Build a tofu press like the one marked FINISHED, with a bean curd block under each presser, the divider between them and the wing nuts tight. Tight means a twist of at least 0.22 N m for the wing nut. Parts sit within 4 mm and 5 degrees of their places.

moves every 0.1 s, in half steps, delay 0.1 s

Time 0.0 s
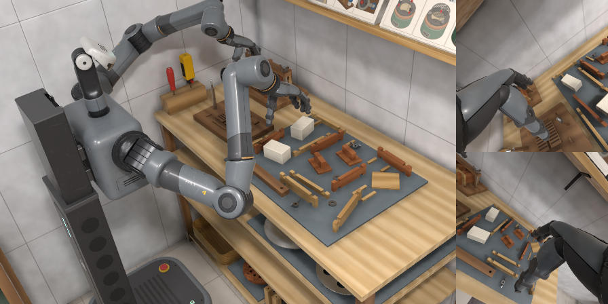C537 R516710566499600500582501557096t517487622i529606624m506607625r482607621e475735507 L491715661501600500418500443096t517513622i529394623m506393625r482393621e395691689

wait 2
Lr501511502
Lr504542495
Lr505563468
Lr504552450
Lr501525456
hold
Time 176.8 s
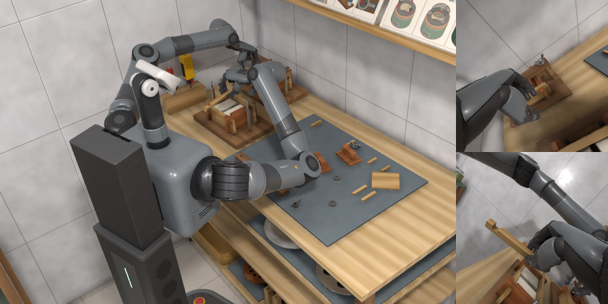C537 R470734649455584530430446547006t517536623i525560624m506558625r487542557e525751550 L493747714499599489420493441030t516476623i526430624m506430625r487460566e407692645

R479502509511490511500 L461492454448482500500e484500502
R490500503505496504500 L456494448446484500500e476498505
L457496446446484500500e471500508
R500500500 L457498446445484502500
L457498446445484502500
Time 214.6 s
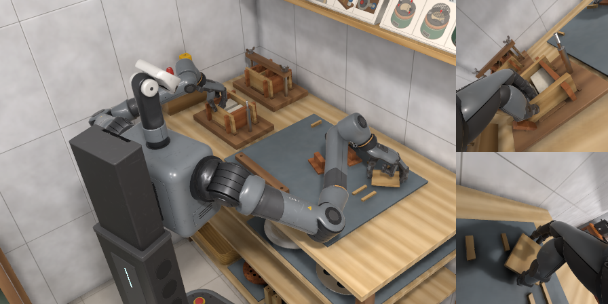C537 R596784573499600493596499473083t516497623i528596625m506597624r486543556e535760503 L459765678499600500415499447006t516467623i524443624m506444624r486457557e358746638

R500504500t500503500i500499500m500498500
Rt500499500i500501500m500501500
Rt500499500i500502500m500501500
Rt500498500i500502500m500502500
Rt500498500i500502500m500503500
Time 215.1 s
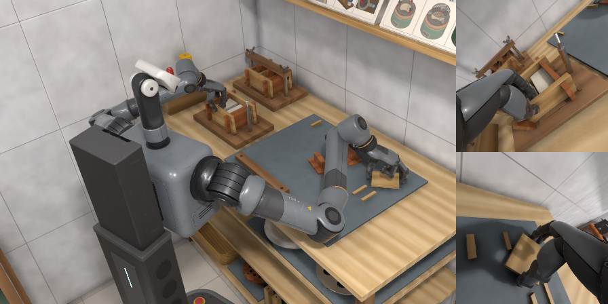C537 R596785573499600493596499473086t516495623i528598625m506598624r486543556e535760503 L459765678499600500415499447006t516467623i524443624m506444624r486457557e358746638

Rt501493499i501506499m500508500r500498504
Rr500499505
Rr500500507
Rt500499500m500501500r500499506
Rr500499505
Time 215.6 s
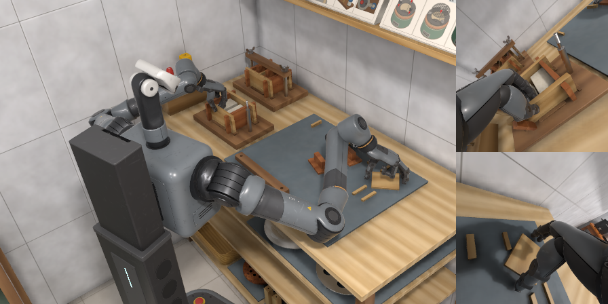C537 R596785573499600493596499473096t517488622i529604624m506605624r487542561e535760503 L459765678499600500415499447006t516467623i524443624m506444624r486457557e358746638

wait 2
Rt500501500r500500501
hold
R500496500
R500490500
R498478499503500499500
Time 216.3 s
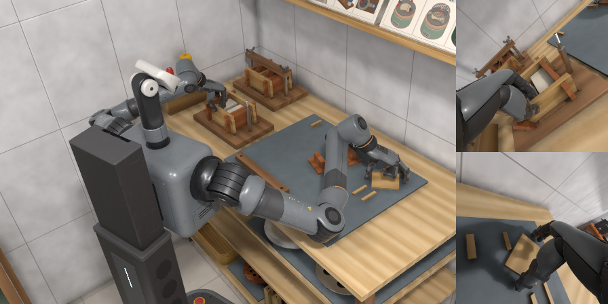C537 R596785573499600493596499473096t517489622i529604624m506606624r487541566e535760503 L459765678499600500415499447006t516467623i524443624m506444624r486457557e358746638

R498468499505500498500
R499462497505498498500
R499460497507498499500
R498468499507500499500
R498480499505500498500
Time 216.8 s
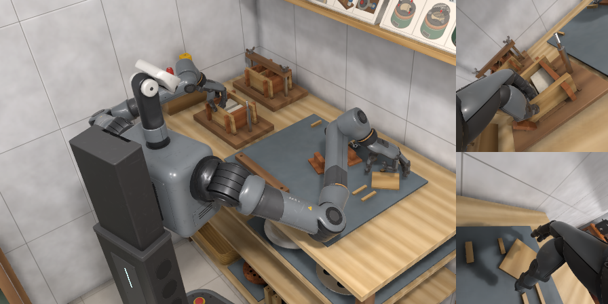C537 R595776572500600497596499474096t517489622i529604624m506606624r487541567e536759502 L459765678499600500415499447006t516467623i524443624m506444624r486457557e358746638

R500490500
hold
hold
Lt502482493i500507497m500512493
hold
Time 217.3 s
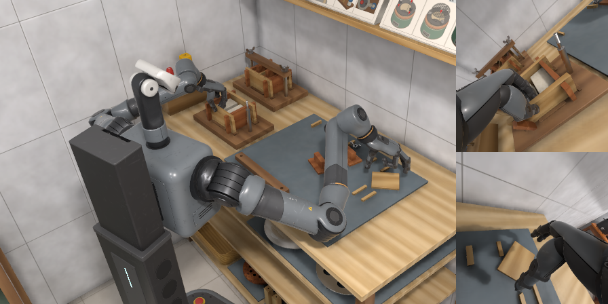C537 R595774572501600500596499474096t517489622i529604624m506606624r487541567e536759502 L459765678499600500415499447006t516467623i524443624m506444624r486457557e358746638

hold
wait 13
R498498499499500497500
hold
R500500500
hold
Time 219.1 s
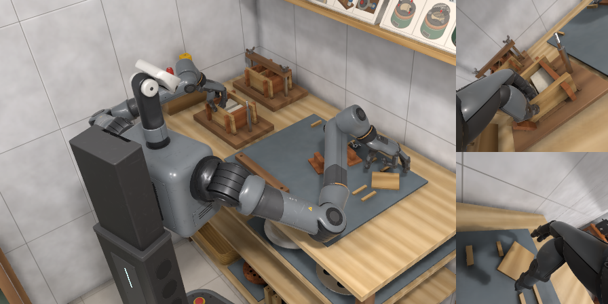C537 R595773572502600499596498474096t517489622i529604624m506606624r487541567e536759502 L459765678499600500415499447006t517467623i524443624m506445624r486457557e358746638

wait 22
Lt500482494i500507498
hold
hold
hold
hold
R500508500
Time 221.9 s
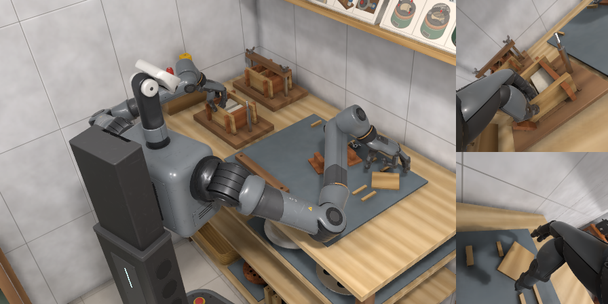C537 R595773572502600499596498474096t517489622i529604624m506606624r487541567e536759502 L459765678499600500415499447006t516467623i524443624m506445624r486457557e358746638

R500518500
R498530499
R498538499
R500544500
R500544500e493508491
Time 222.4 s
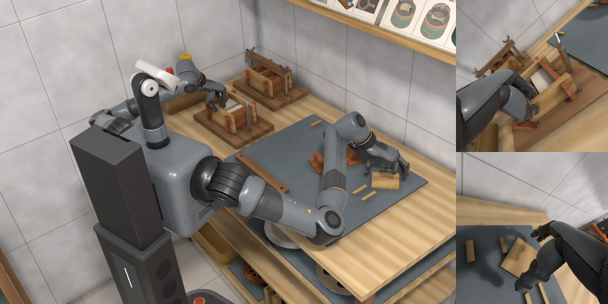C537 R595781572502600499596498474096t517489622i529604624m506606624r487541567e535761501 L459765678499600500415499447006t516467623i524443624m506445624r486457557e358746638

R500534500
R500522500
R498514499
R498510499
R500512500
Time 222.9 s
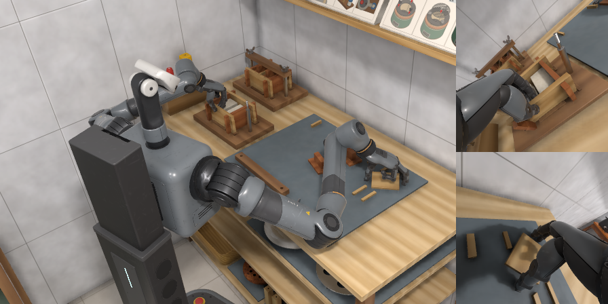C537 R595787572502600500596498473096t517488622i529604624m506606624r487541567e533762499 L459765678499600500415499447006t516467623i524443624m506445624r486457557e358746638

R500512500500500500500
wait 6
Rt501501499
R497510501t501503500m500500501
Rt500510503i499494501m500497500
R500510500t500514503i499492501m500495500
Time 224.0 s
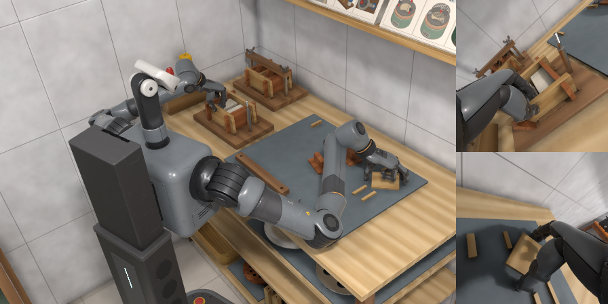C537 R595786572502600500596498473096t517488621i529604624m506606625r487541567e533763499 L459765678499600500415499447006t516467623i524443624m506445624r486457557e358746638

Ri499492501
Rt500510501i499494500m500494500
Rt501510501i500495500m500494500
Ri500499500m500494500
Rt501504501i500501500m500494501
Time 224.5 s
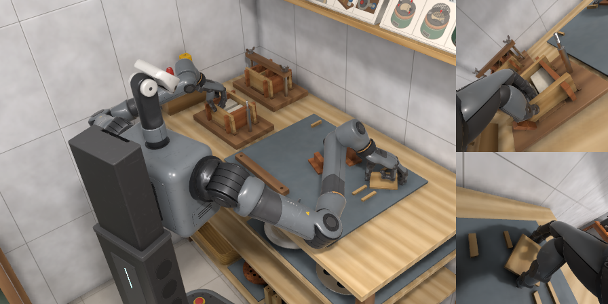C537 R595786573501600500596499473087t516494623i528595624m506599624r487541567e533763500 L459765678499600500415499447006t516467623i524443624m506445624r486457557e358746638

Rm500494501
Rm500494501
hold
Ri500499500m500495500
Rm500499500
Rt501513502i500495501m500496500r500500499
Rt501522503i499491501m500492500r500500497
Rt501529502i499488501m500488500
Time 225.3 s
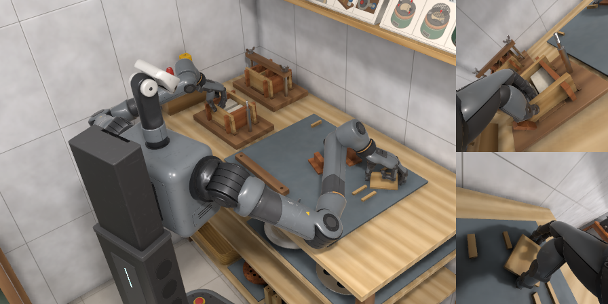C537 R595786573502600500596498473086t516492623i528595625m506595624r487541566e533763499 L459765678499600500415499447006t516467623i524443624m506445624r486457557e358746638

Rt501529502r500500497
Rr500500497
hold
Rr500500497
R503512499t501526502m500491500r500500497
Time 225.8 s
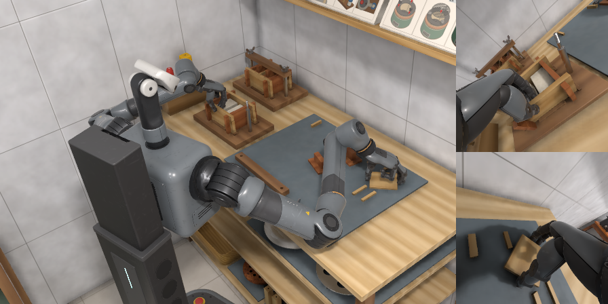C537 R595786573502600500596499473083t516494623i528593625m506593624r487541562e533763500 L459765678499600500415499447006t516467623i524443624m506445624r486457557e358746638

R503508499t501523502i500492501m500492500
R503504499t501520502i500493501m500493500r500501497
R503492499t501518502i500494501m500494500
R501480498t502517502i500495500m500495500
R501470498t501512502i500495500m500495500r500501499
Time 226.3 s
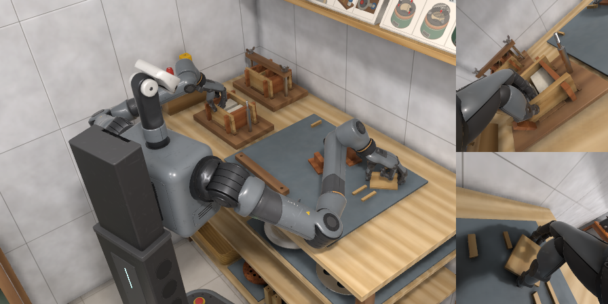C537 R595786573501600500596499473083t516495623i528594625m506594625r487541557e533762500 L459765678499600500415499447006t516467623i524443624m506445624r486457557e358746638

R500468500
R500474500
R500482500
R500490500
hold
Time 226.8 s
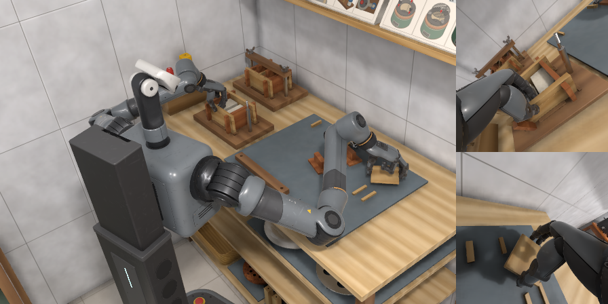C537 R595779572502600500596498473083t516495623i528594625m506595625r486542556e535761501 L459765678499600500415499447006t516467623i524443624m506445624r486457557e358746638

hold
R489496506501498503500 Lt501486496i500505498m500509496
R476492512504494506500 Lt500495499i500502500m500503499
R455486521511488511500 L500494500t500501500i500499500m500499500
R435482532516484515500e492512499 L501486498t500501500i500499500m500499500
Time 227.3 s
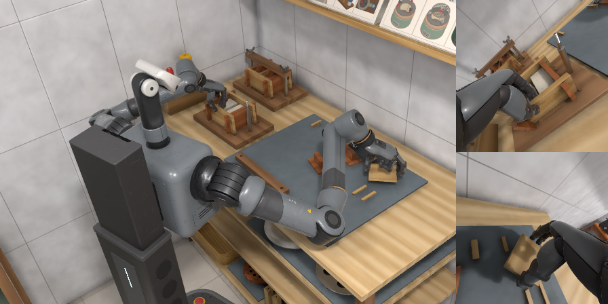C537 R593778574500600501597500475083t516495623i528594625m506595625r486542556e535761501 L459765678499600500415499447007t516468623i524443624m506445624r486457557e358746638

R416476541518478518500 L502470496498502499500t500501500i500498500m500498500
R406472546520474521500 L503456493497506497500t500502500i500497500m500498500
R401470548521472524500e490516515 L509446482492514488500t500504500i500496500m500496500
R399468552523472524500e505492498 L517442468488522482500t500502500i500498500m500498500
R401468553523472524500e522468483 L524444458481530477500t500505500i501493500m500491500r500502504
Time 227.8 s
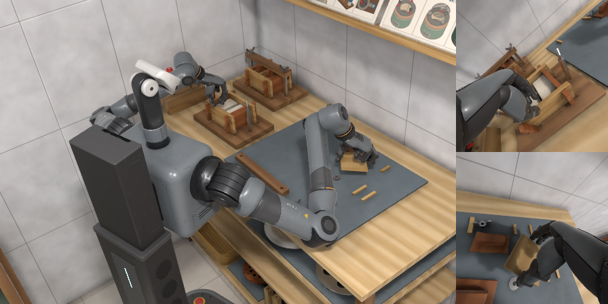C537 R569771585481597516598520498083t516495623i528594625m506595625r486542556e531766502 L461756676503600497412501452014t516471624i525440625m506441624r486457557e359744639

R402468551523472524500e529456477 L527448449477536471500t500503500r500501505
R400470550523472524500e528454479 L532454444476540469500t500502500r500501505
R397470551523474524500e515474500 L533456444476540469500r500501505
R399472552523474524500e498506521 L533456444476540469500i500499500r500501505
R398472554523472524500e490522535 L533456444476540469500r500501504
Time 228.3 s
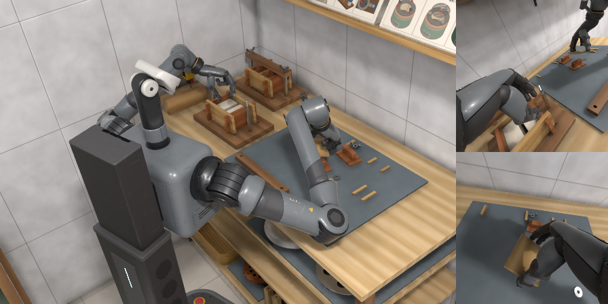C537 R540762598456586526589537528083t516495623i528594625m506595625r486542556e537757499 L469742661524594474404519482026t516475624i525433625m506433624r487459563e365749639

R400470554523472524500 L533456444476540469500
R400472554523472524500 L534460443475540471500
R399472552523472524500 L534472443478536474500
R402472551523472522500 L533488444483528478500
R412476546520476521500 L529508451488518487500
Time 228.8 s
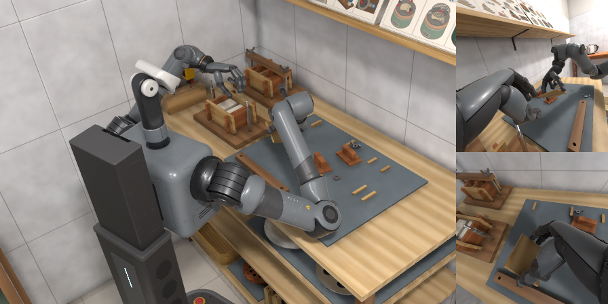C537 R512754612431568527568546558083t516495623i528594625m506595625r486542556e533763510 L479731645533577445411545510026t516475624i525432625m506432624r487460566e379757639

R425480541517480518500 L522520457492510493500
R447486528513486512500 L513520469
R467492517508492507500 L508516481
R486496507 L504510491
hold
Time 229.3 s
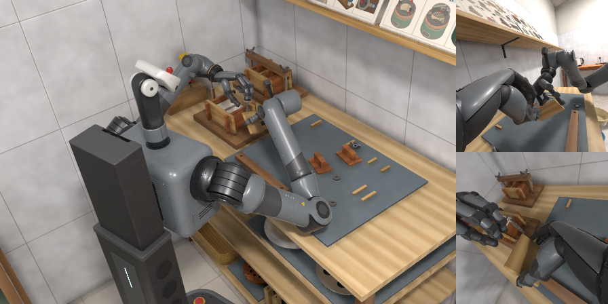C537 R493749621419554522550546573083t516495623i528594625m506595625r486542556e529767519 L485734635533571437416552515026t516475624i525432625m506432624r487460566e383763636

hold
hold
L503504497501502498500
L507512492503504499500
L511520483504506500500
L515526478505506498500
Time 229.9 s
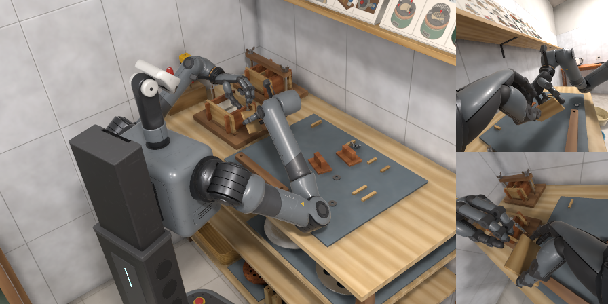C537 R493749621419553522550545574083t516495623i528594625m506595625r486542556e529767519 L486736634532571437417553517026t516475624i525432625m506432624r487460566e384763636

L514530476503506499500
L512526477503504499500
L509518484
L506510491
L502506496
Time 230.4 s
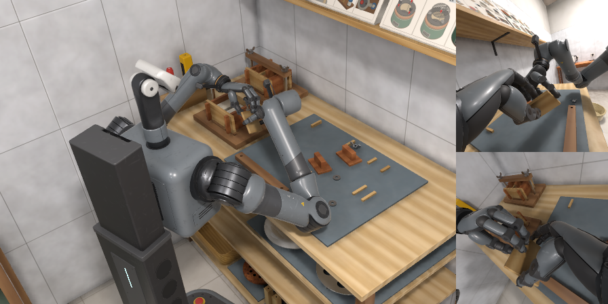C537 R493749621419553522550546574083t516495623i528594625m506595625r486542556e529767519 L489743628530573438418553522026t516475624i525432625m506432624r487460566e385766634

hold
hold
Lt501497500i500503500m500502500
Lt501495500i500505500m500504500
Lt500495500m500504500
Lt500496500i500505500m500504500
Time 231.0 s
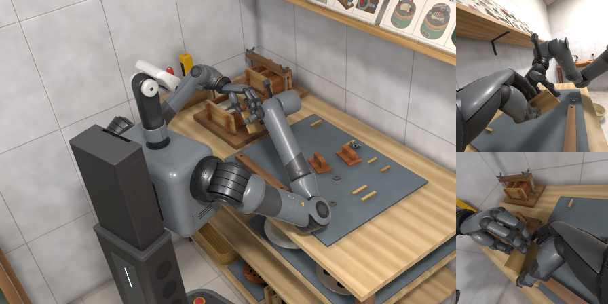C537 R493749621419554522550546574083t516495623i528594625m506595625r486542556e529767519 L489744628530573438418553522020t517472624i525435625m506435624r487460566e385766634

Lt500496500i500505500m500504500
Lt500496500i500505500m500504500
Lt500496500i500505500m500504500
Lt500496500i500505500m500504500
Lt500495500i499505500m500504500
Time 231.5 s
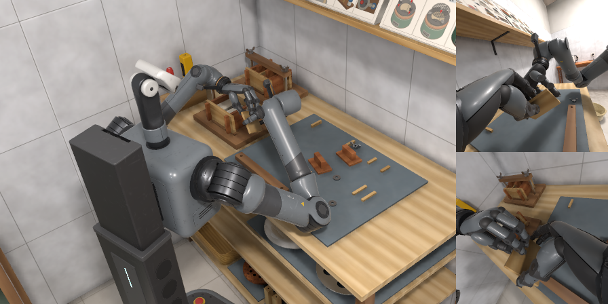C537 R493749621419553522550546574083t516495623i528594625m506595625r486542556e529767519 L489744628530573438418553522008t517466624i524442625m506441624r487460566e385766634

Lt500501500i500503500m500505500
Li500500499m500505500
Lt500495499i500503499m500500499
R500498500 Lt501489497i500505499m500500499r500500499
Lt501484496i499507498m500502498r500500497
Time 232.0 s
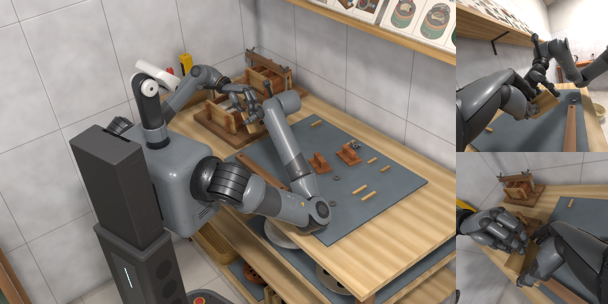C537 R493749621419554522550546574083t516495623i528594625m506595625r486542556e529767519 L489744628530573438418553522005t517466624i524445625m506444624r487460566e385766634

Li499508497m500505498
Rt501511501 Li499509496r500500497
Rt502510501i500497501m500498500 Lt502487496m500504498r500500497
Ri500497500
Rt502509500 L500498496r500500497
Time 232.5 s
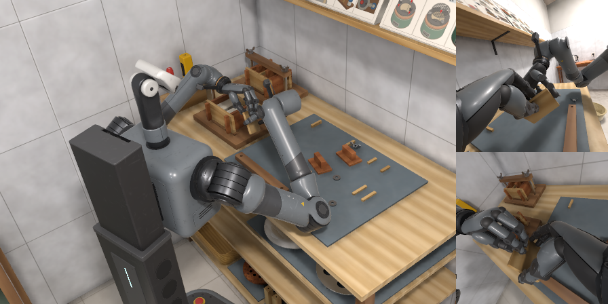C537 R493748621419554522550545574072t515501624i528590625m506589625r486542556e529767519 L489744628530573438418553522003t516464624i524444625m506445624r487460562e385766634

Rt501507500
Rt500502500i500499500 Lt503487496m500503499r500500497
Rt500500501i500501500m500501500
Rt500499501i500502501m500502500
Rt501499501i500503501m500503500 Li499510497r500499499
Rt501499500i500503500m500504500
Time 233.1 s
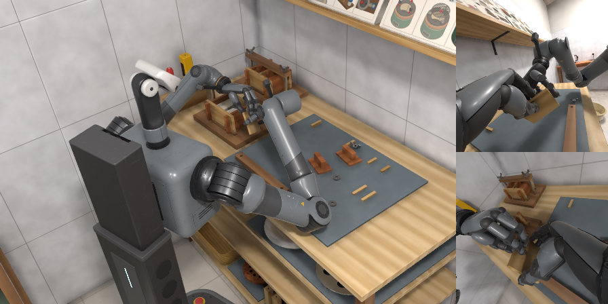C537 R493748621419554522550545574076t514498624i528591625m506589625r486542556e529767519 L489744628530573438418553522003t516464624i524444625m506445624r487460558e385766634

Rt501496500i501507500m500508500r500499502
Rt502494499i501509499m500510500r500499505 Lr500499499
Rt503493499i501508499m500508500r500499505
Rt502497500i500503500r500499506
Rt500501500r500499505
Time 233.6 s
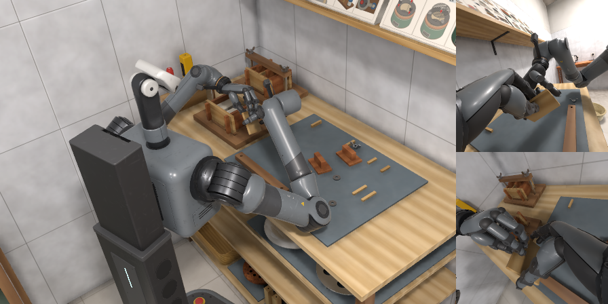C537 R493748621419553522550546574093t516491623i529601625m506600625r487541561e529767520 L489744628530573438418553522003t516464624i524445625m506445624r487458557e385766634

R503498499i500498500r500499504
R510494497r500500503
R522484494
R531478489
R536476486
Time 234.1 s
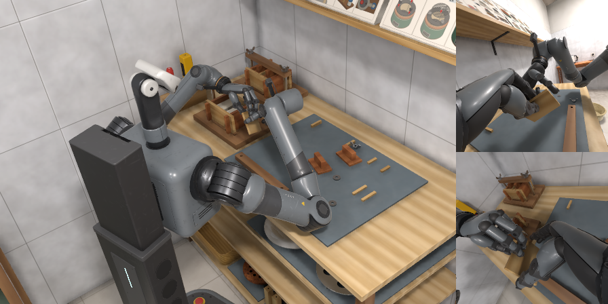C537 R496747621419554522550545574091t516492623i528597626m506601625r487540567e529766519 L489744628530573438418553522003t516464624i524445625m506445624r487458557e385766634

R538474487
R531480493
R519486495
R508494497
R503498499
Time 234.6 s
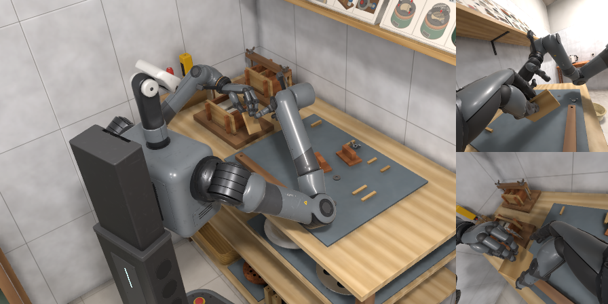C537 R504741618418554522550545574090t516492623i528597626m506601625r487541567e532763519 L489744628530573438418553522003t516464624i524445625m506445624r487458557e385766633

hold
hold
R510502491499500497500 L494496509504504502500
R522504479498500495500 L488490523510508502500
R541506458496500488500 L478482543519514501500
R557510439494502483500 L467474560527522502500
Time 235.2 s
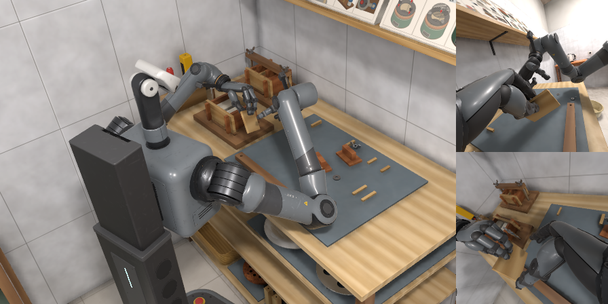C537 R507742616420555522551545573090t516492623i528597626m506601625r487541567e533763517 L488743630528575440418551526003t516464624i524445625m506444624r487458557e386764635

R572516424492502477500 L458462576535528505500
R582518415492502473500 L456454586539530505500
R586518412490500472500 L463452591537530504500
R586518412490500472500e497488432 L472458590533528505500e526396537
R586518412490502472500e490490433 L481474596531526504500e515386532
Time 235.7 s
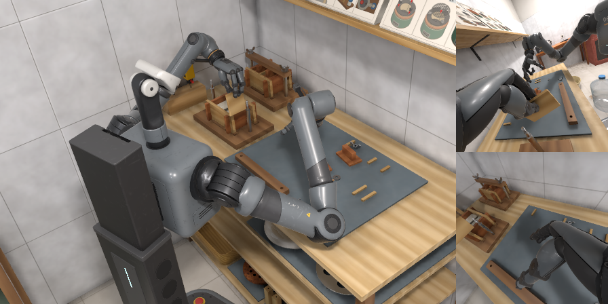C537 R527746596434573519561537570090t516492623i528597626m506601625r487541567e535760499 L477733651513591461427536559003t516464624i524445625m506444624r487458557e393746646

R586518412490502472500e488490435 L483494601531522504500e520394521
R586518412490500472500 L486518598526520504500e524412510
R586520412488502471500 L491536587523516503500e528432505
R586522412488502471500 L494544567518512503500t504487496i499510496m500503499r500499500e525466497
R586520412490502472500 L496544542513508501500e518488499
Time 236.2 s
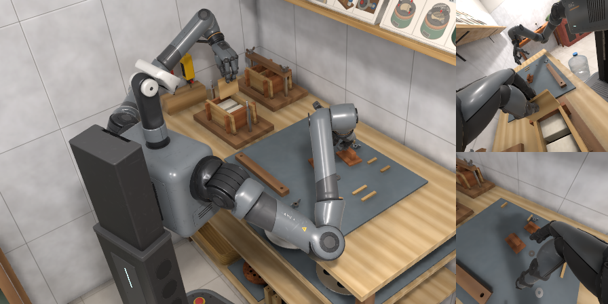C537 R552752572456589513571525566090t516492623i528597626m506601625r487541567e531758480 L472734678504598482441516579003t516464624i524445625m506444624r487458557e399721651

R584520409490502472500 L499534519506504500500e507502499
R584520411490502472500 L500524506e501512498
R584522411488502471500 L500512500502500501500e496510498
R582522415488502471500 L501504498
R575520421491502475500
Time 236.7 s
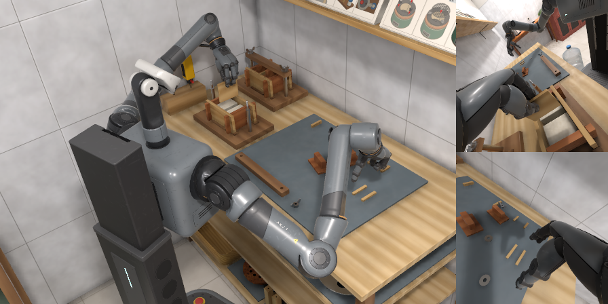C537 R576758548481598506577511563090t516492623i528597626m506601625r487541567e524757467 L471742684502599488444512582003t517464624i524445625m506444625r486457557e401720650

R564516433494502478500
R545512453493500484500 L500500500
R526506474496500490500
R512502487
hold
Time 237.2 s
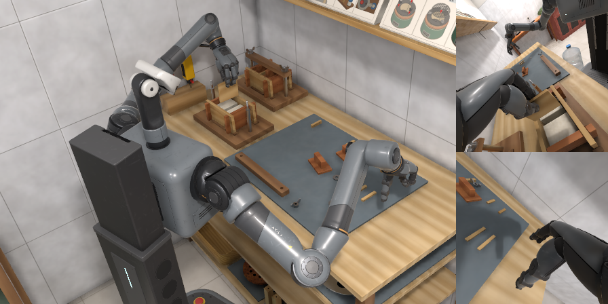C537 R592762533498600500578501562090t516492623i528597626m506601625r487541567e520757462 L471742684502599488444511582003t517464624i524445625m506444625r486457557e401720650

R500500500
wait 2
L500502500
L498504499503500499500
L499506497505498498500
L497510497
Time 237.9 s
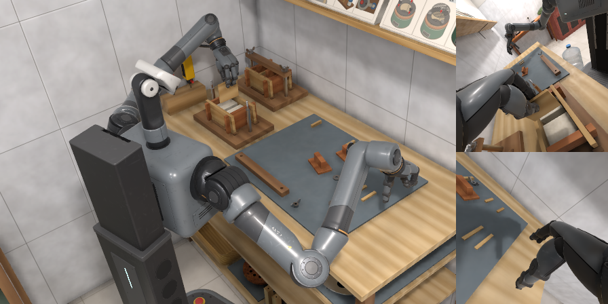C537 R593762532499600500578501562090t516492623i528597626m506601625r487541567e519758461 L471743684502599489444511582003t517464624i524445625m506444625r486457557e401721650

L497518497503498499500
L498522499
L499524502
L500524500
L500518500
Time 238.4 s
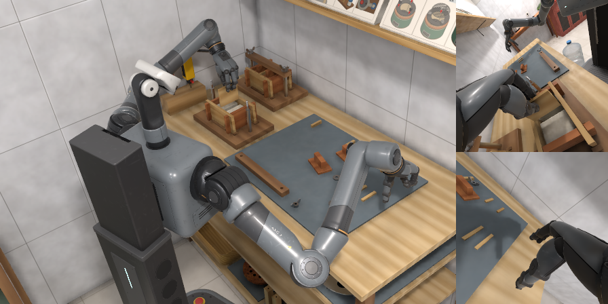C537 R593762532499600500578501562090t516492623i528597626m506601625r487541567e519758461 L471747683504600491442509581003t517464624i524445625m506444625r486457557e397724651

L500510500
hold
hold
L500500500
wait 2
L500502500
L500506500
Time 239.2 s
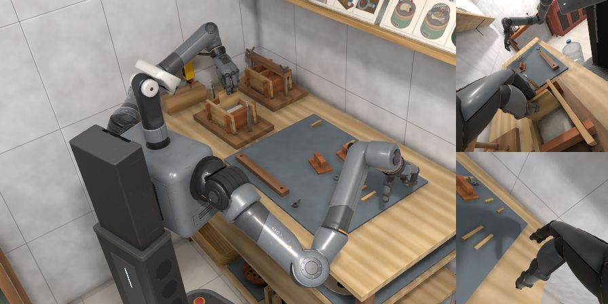C537 R593762532499600500578501562090t516492623i528597626m506601625r487541567e519758461 L471750683504600491443509581003t517464624i524445625m506444625r486457557e397726651

L500512500501500498500
L500520500
L498532499
L500544500
L502548501t501488496i499510496
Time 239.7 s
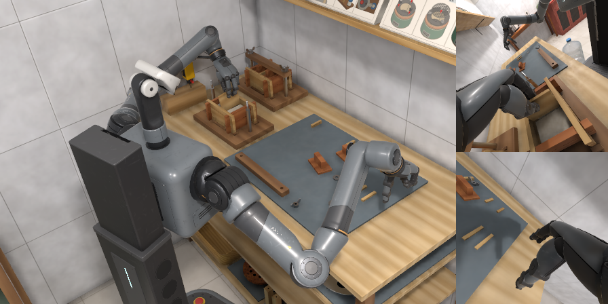C537 R592762532499600500578501562090t516492623i528597626m506601625r487541567e519758461 L471755683504600492443509581003t518464624i524445625m506444625r486457557e396728650

L500544500
L500534500
L498526499
L500516500
L500508500
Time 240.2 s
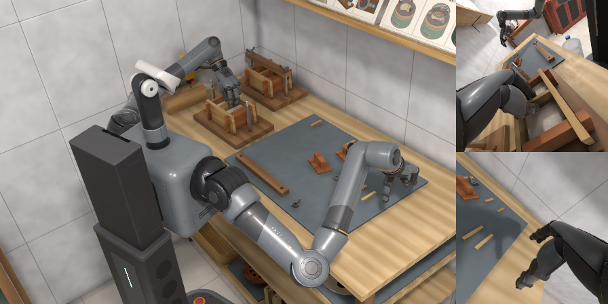C537 R593762532499600500578501562090t516492623i528597626m506601625r487541567e519758461 L471765683504600492443509581003t517465624i524446625m506444625r486457557e396733650

hold
hold
hold
L500500500
L500492500
L500478500e498482504
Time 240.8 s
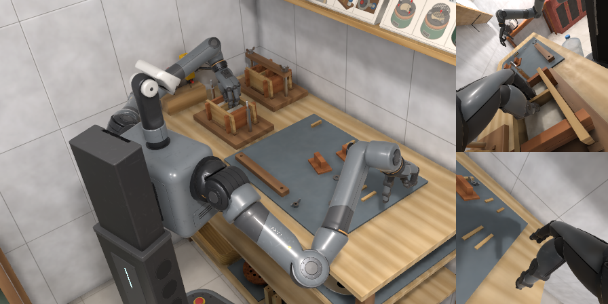C537 R593762532499600500578501562090t516492623i528597626m506601625r487541567e519758461 L471766683504600492442509581003t518465624i524445625m506444625r486457557e396733650

L500460500e499480502
L498448499e503478503
L500446500
L502444501
L500446500
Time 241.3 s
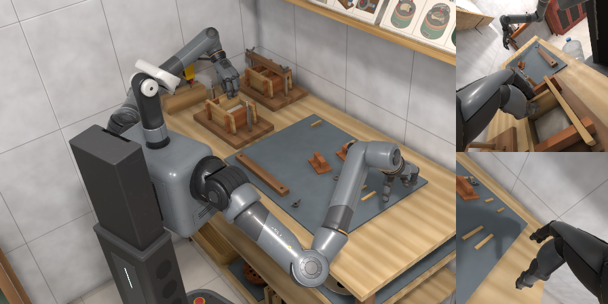C537 R593762532499600500578501562090t516492623i528597626m506601625r487541567e519757461 L471754683504600492443509581003t518465624i524445625m506444625r486457557e396728650

L500450500t501488497m500504498
L500456500
L500470500
L500482500
L500492500
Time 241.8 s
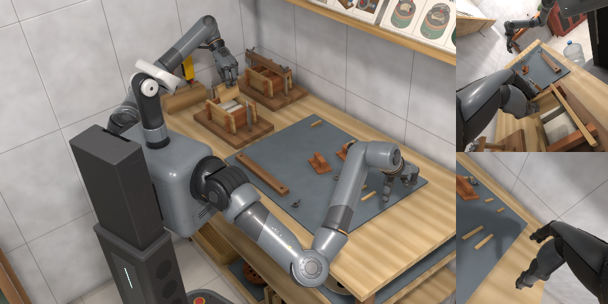C537 R593762532499600500578501562090t516492623i528597626m506601625r487541567e519757461 L471743683504600492443509581003t517465624i524446625m506444625r486457557e398722651

hold
hold
L499496487
L500492468
L502486442501500503500
